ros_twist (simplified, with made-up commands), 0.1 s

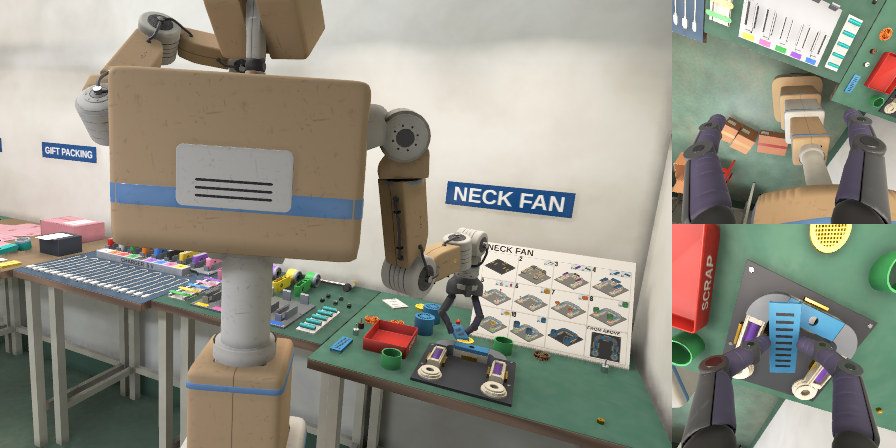R 283 -503 90, 0 0 -100, 0 -100 0, 26, tips 0 -22 145, 0 21 146. L 393 117 457, 0 0 -100, 0 -100 0, 126, tips 0 75 146, 0 -74 147. Base. Camera -855 -186 558, 98 2 -18, 3 -100 7

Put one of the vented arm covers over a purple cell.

right_twist: {linear: {x: 0.000, y: 0.000, z: 0.000}, angular: {x: 0.00, y: 0.00, z: 0.00}}
right_gripper: {position: 0.012}
right_thumb: {thumb_x: 0.000, thumb_y: 0.000, thumb_z: 0.000}
right_index: {index_x: 0.000, index_y: 0.000, index_z: 0.000}
left_twist: {linear: {x: 0.000, y: 0.000, z: 0.000}, angular: {x: 0.00, y: 0.00, z: 0.00}}
left_gripper: {position: 0.126}
left_thumb: {thumb_x: 0.000, thumb_y: 0.000, thumb_z: 0.000}
left_index: {index_x: 0.000, index_y: 0.000, index_z: 0.000}
cmd_vel: {linear: {x: 0.033, y: 0.130}, angular: {z: -0.34}}
